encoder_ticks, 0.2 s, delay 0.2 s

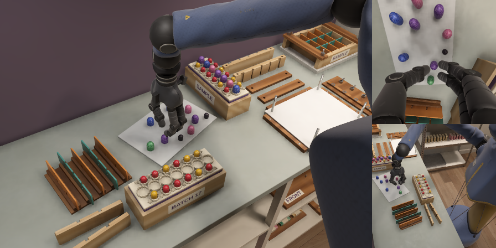R joints 117 5 -118 90 -65 26 -40, 778 116 79, 0 0 -100, -82 -57 0, 18, tips 0 -21 177, 15 19 178, -15 20 178. Torso joints 594. Camera -24 235 866, 70 -16 -69, -18 -98 4
3375,2106,709,3073,1311,2349,1588,18,0,-21,177,15,19,178,-15,20,178,594

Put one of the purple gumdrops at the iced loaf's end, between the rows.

3362,2102,695,3075,1328,2335,1594,27,0,-26,177,15,23,178,-15,24,178,594
